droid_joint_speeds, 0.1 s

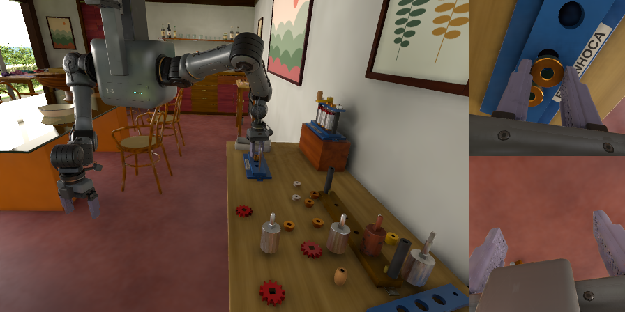R joints 21 -10 -40 84 21 -107 20, 461 42 783, 0 0 -100, 0 -100 0, 94. L joints 120 54 94 126 58 -3 -59, -39 568 861, 2 1 -100, 50 -87 0, 32. Torso joints 377. Base. Camera 1012 680 1303, -90 -19 -40, -22 98 4

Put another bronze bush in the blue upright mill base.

[0.00, 0.00, 0.00, 0.00, 0.00, 0.00, 0.00, 0.00, 0.00, -0.01, 0.04, -0.02, -0.03, 0.00, 0.04, 0.78, -0.001, 0.000, 0.000, 0.00]
